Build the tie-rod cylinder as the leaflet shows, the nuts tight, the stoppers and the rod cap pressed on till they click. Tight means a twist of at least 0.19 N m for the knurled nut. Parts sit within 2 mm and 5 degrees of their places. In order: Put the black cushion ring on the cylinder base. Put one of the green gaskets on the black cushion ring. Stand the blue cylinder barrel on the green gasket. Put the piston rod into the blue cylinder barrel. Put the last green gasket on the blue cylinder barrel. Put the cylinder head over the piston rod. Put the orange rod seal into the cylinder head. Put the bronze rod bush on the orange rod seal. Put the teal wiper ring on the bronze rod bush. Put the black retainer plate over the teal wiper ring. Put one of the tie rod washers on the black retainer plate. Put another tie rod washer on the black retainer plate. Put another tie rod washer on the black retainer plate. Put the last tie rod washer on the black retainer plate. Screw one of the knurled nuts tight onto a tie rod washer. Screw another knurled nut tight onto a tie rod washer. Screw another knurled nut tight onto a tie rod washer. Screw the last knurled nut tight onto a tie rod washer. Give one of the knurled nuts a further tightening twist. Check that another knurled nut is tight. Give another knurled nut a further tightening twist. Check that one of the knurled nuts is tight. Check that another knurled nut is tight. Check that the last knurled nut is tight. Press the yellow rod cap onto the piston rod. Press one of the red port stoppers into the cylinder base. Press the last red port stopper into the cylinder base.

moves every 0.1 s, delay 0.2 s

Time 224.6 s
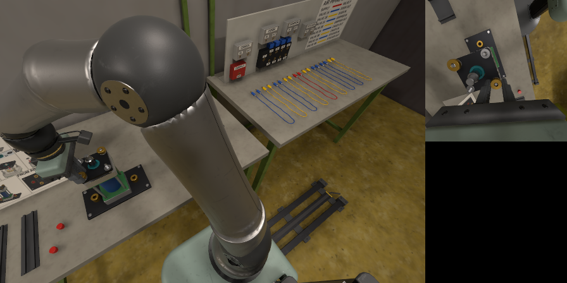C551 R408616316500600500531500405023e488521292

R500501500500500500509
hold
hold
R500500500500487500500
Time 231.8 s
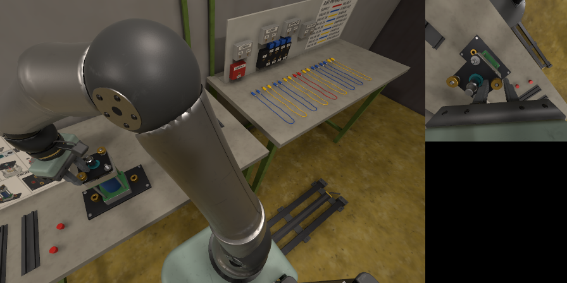C551 R408617316500600500492500400032e487521290

R500500500500445500500
R500500500500443500500
R499500499500443500500
R500500500500443500500
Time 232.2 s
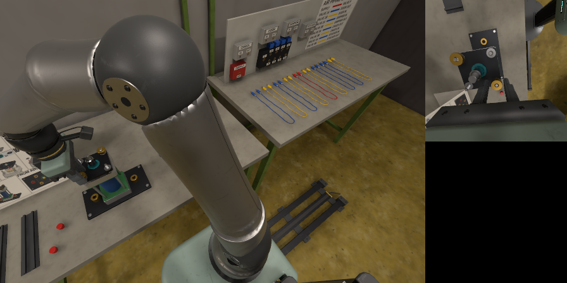C551 R408616316500600500556500417032e488521293

R500500500500443500500
R500500500500444500500
R500500500500444500500
R500500500500443500500e503501511
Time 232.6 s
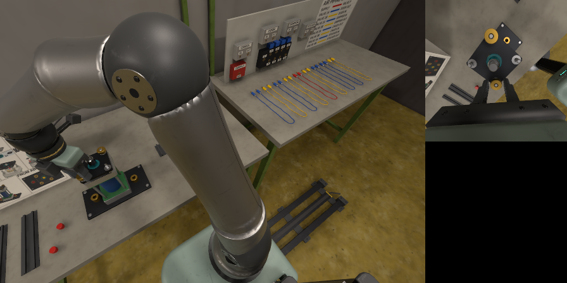C551 R408616316500600500599500489032e489521296

R500500500500443500500
R500501500500444500500
R500501499500444500500
R500500500500443500500
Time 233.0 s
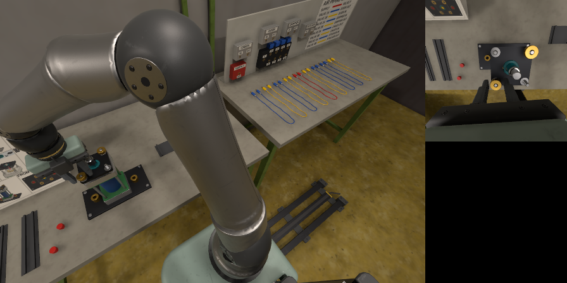C551 R408617316500600500573500568032e490522300

R500500500501443500500
R500500500501443500500
R500500500500444499500e503505516
R500500500500444499500
